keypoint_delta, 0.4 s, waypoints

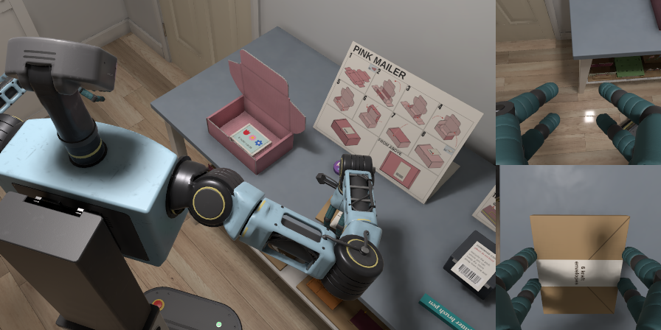R 209 1122 668, -2 100 3, 58 -1 81, 83, tips 19 -48 131, 19 51 131, -19 51 132, -19 -49 132. L -494 1013 1073, 47 81 36, 60 0 -80, 39, tips 19 28 131, 19 -28 131, -19 -28 131, -19 28 131. Base. Camera 1981, -3 80 60, 100 4 0

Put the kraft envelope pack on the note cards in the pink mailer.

R384474616493499524495501484t500511500i500482501m500483501r500516500 L500500501503501496497501503t500500500i500500500m500500500r500500500 B500500500
